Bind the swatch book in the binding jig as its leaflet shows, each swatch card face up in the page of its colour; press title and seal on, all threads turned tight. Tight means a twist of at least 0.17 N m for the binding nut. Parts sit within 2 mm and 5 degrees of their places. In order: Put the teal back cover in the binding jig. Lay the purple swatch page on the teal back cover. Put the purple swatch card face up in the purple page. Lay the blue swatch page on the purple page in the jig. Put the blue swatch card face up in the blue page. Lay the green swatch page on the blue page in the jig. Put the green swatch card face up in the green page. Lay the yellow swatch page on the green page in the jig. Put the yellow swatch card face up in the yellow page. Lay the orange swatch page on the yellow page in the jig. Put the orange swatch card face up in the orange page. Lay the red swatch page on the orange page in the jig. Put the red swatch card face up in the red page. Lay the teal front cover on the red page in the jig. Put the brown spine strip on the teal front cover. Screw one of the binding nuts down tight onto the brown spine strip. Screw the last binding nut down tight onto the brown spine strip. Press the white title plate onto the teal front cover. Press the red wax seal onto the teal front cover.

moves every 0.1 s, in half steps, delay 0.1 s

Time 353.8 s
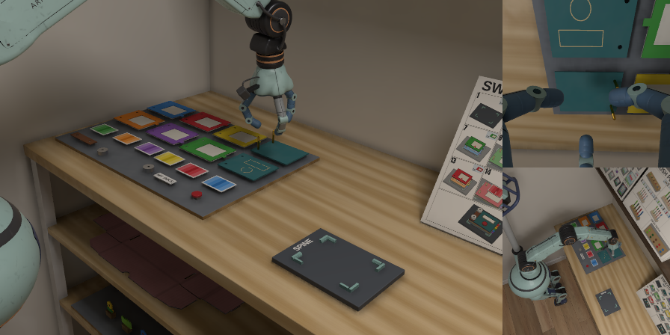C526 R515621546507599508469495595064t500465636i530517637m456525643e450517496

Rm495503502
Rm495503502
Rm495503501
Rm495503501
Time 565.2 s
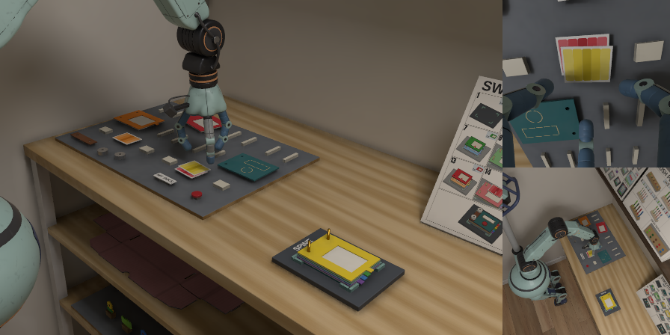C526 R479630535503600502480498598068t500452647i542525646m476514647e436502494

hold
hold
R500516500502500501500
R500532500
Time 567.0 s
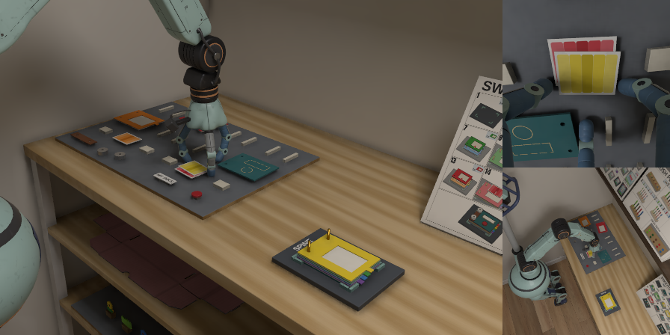C526 R479638536503600503479497598068t500451646i542524648m476514647e439506497

Ri503502497
Ri500501499
Ri498500500
Ri498499501
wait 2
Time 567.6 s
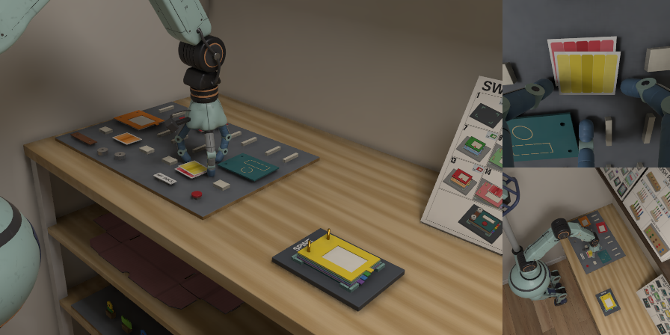C526 R479638536503600503479497598068t500451646i543525646m476514647e439506497

hold
hold
Rt500505500i493496500
hold
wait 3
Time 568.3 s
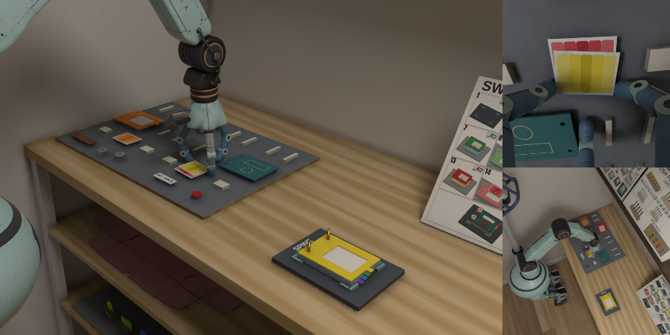C526 R479638536503600503479497598061t500456646i537521646m476514647e439506497

Rt500502501i499499501
Rt500503501i498499501
Rt500504502i498498501
hold
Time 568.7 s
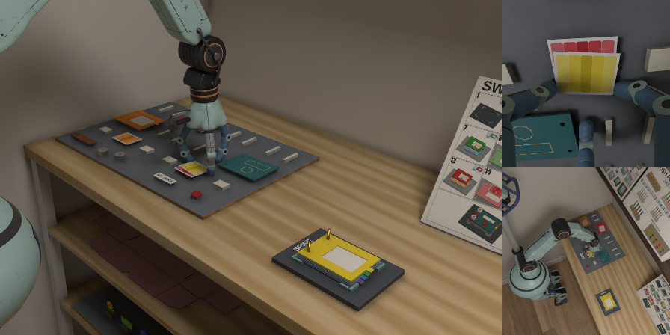C526 R479638536503600503479497598060t500457647i536521647m476514647e439506497

Rt500503500i497497499
Rt500502498
Rt500500496i497496497
Rt500498498i500500499
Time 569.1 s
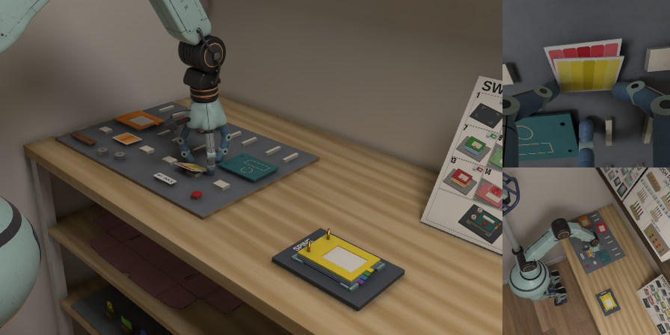C526 R479638536503600503479497598056t500459647i534520647m476514647e439506497

Rt500497500i503502500
Rt500497501i505504501
Rt500499501i503503501
Ri501501501
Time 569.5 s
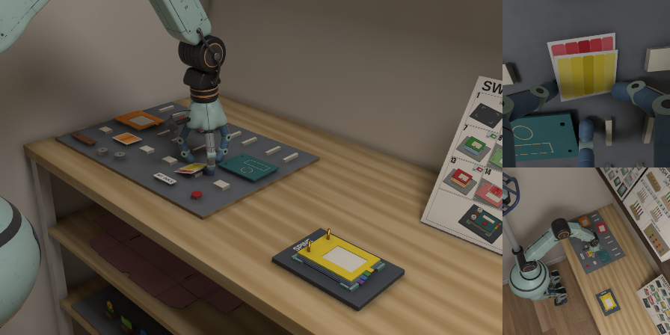C526 R479638536503600503479497598059t500457646i536520646m476514647e439506497

Ri499499500
Ri505503500
hold
Ri505503500
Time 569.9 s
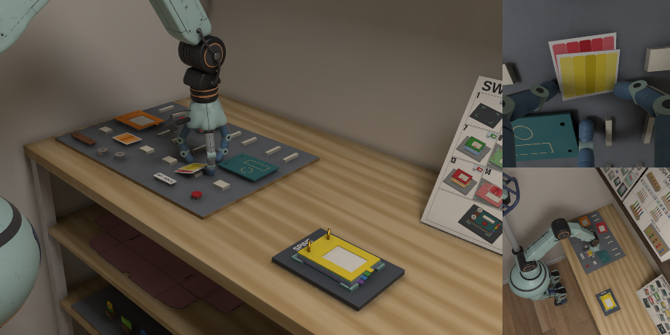C526 R479638536503600503479497598061t500457646i537521647m476514647e439506497

hold
hold
hold
hold
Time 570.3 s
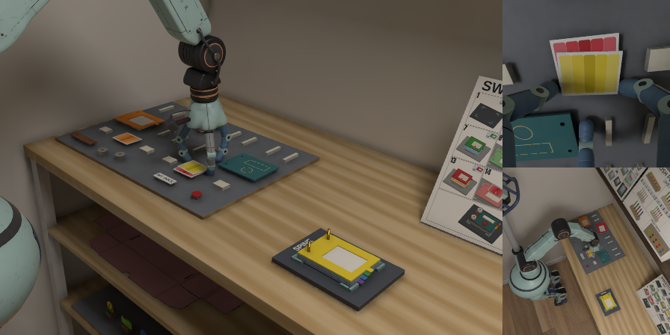C526 R479638536503600503479497598064t500457646i542524647m476514647e439506497

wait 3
R497500503498498499500
R496502505499494498500
R496502505
R497500503500496500500
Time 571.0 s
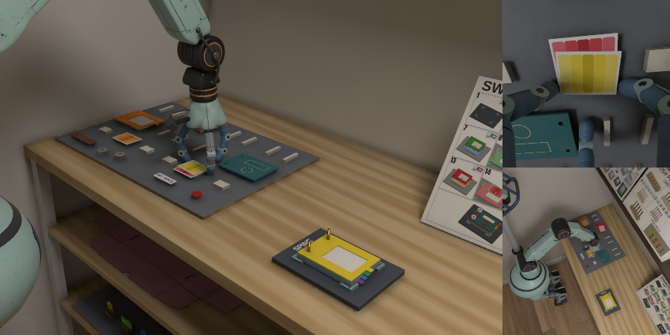C526 R478638536503600503477498597064t500457646i542524647m476514647e439506497

Ri501500500
hold
hold
Ri493496500
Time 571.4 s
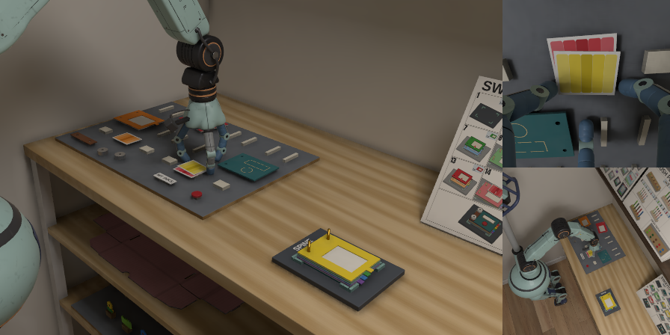C526 R478638537503600503476498597064t500457646i542524647m476514647e439506498

Ri494496500
Ri494497500
hold
Rt500501500i497499500
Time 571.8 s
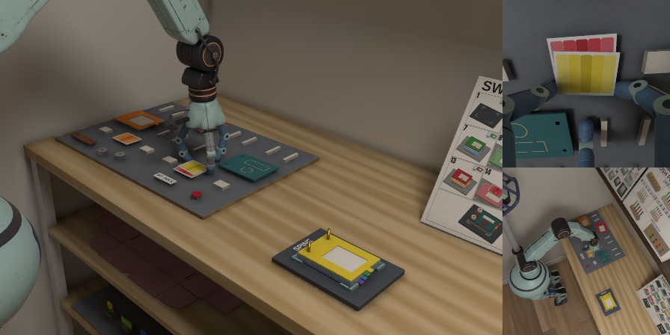C526 R478638537503600503476498597061t500456646i537521647m476514647e439506498

Ri497498500
Rt500502501i496497500
hold
Rt500503501i498496499
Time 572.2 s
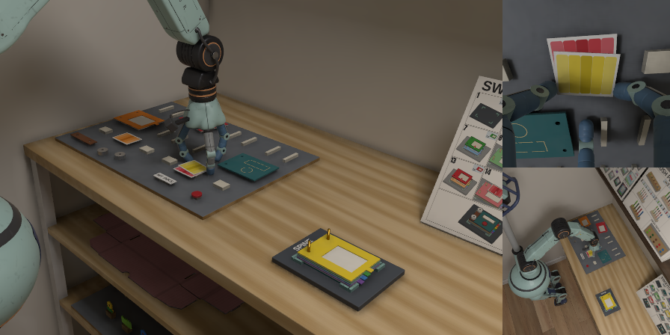C526 R478638537503600503476498597059t500456647i535521647m476514647e439506498

Rt500503500
Rt500503499i500496499
Rt500503498i500497499
hold
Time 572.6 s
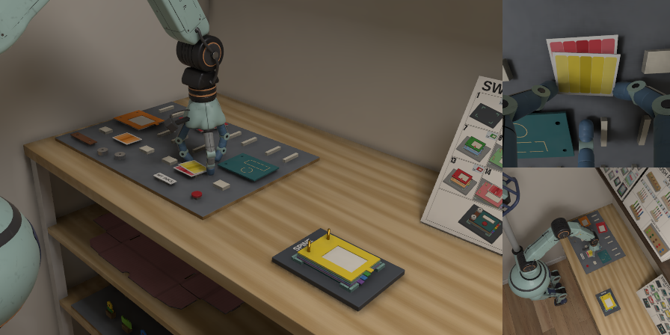C526 R478638537503600503476498597059t500457647i536520647m476514647e439506498

hold
hold
R499496502
R499492502
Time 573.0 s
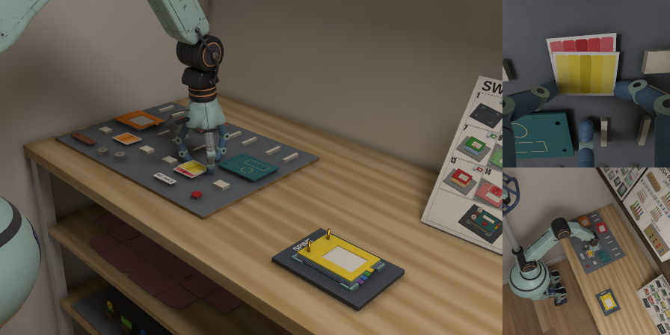C526 R478638537503600503476498597059t500457646i537520646m476514647e439506498

R500488500
R499486498
R500490500
R500496500
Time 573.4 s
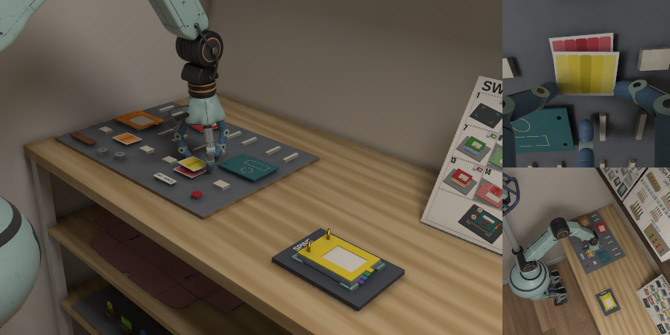C526 R478636537503600503476498597060t500457646i537520646m476514647e438505497

hold
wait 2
R502496501
R502492501
R500488500
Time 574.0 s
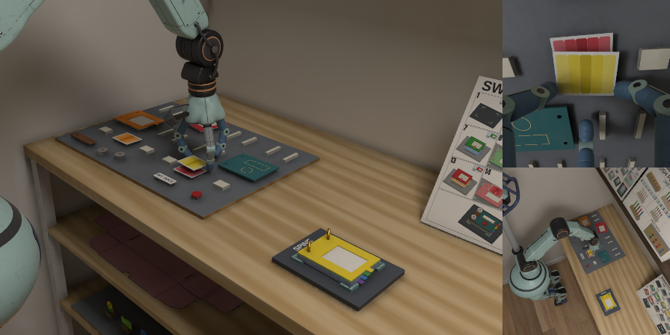C526 R478635537503600503476498597059t500457646i537520646m476514647e438504496

R501482498
R508466488
R519456474
R540468451498498499500
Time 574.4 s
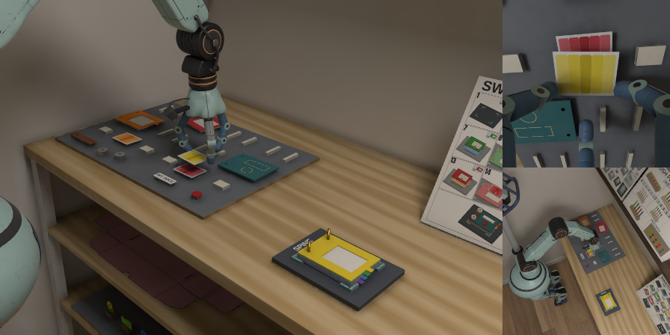C526 R479630536503600503476498597060t500457646i537520646m476514647e436501494

R556486430
R565496420
R568500417
R566500416
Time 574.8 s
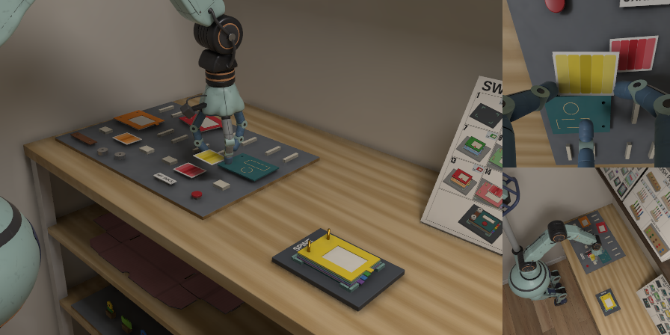C526 R490626522503600502475499597060t500457646i537520646m476514647e440499487

R566500416
R566500416
R568500417498498499500
R566500416
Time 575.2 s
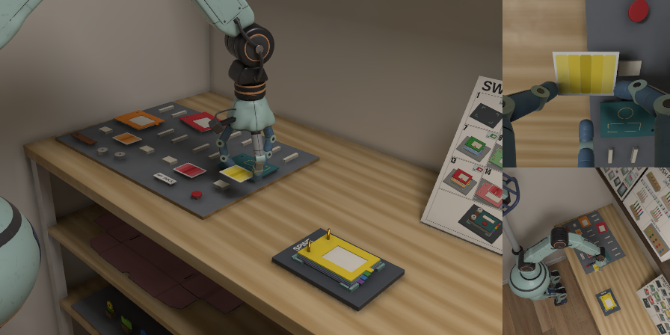C526 R505626504503600503475498597060t500457646i537520646m476514647e447501478

R566498416
R566498416
R568500417
R566500416499498498500
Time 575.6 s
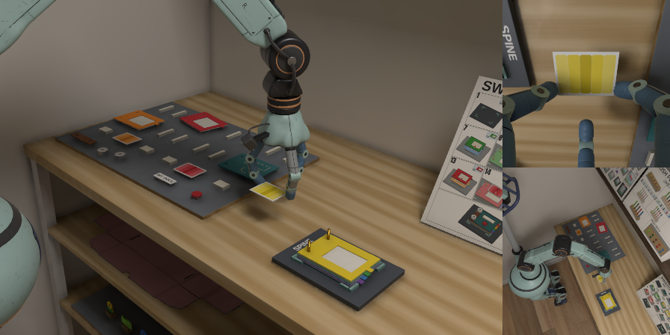C526 R520626486503600502474498596060t500457646i537520646m476514647e455505470

R566500416
R566500416
R566500418
R560500425
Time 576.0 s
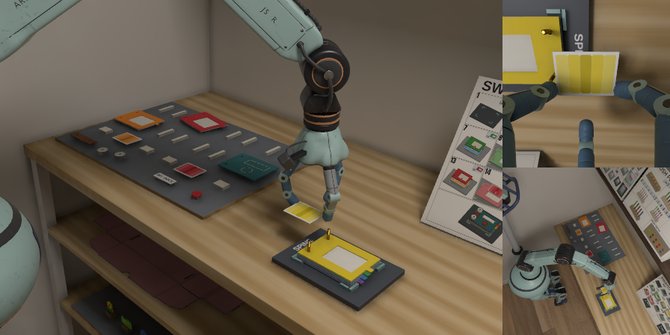C526 R535626468503600502473499596060t500457646i537520646m476514647e463511461

R551500435
R538500450
R528500464
R515500481
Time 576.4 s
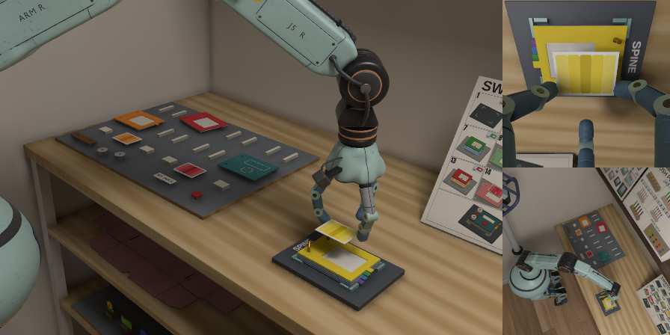C526 R546626453503600502473499596060t500457646i537520646m476514647e469519453

R505500495500498500500
hold
hold
hold
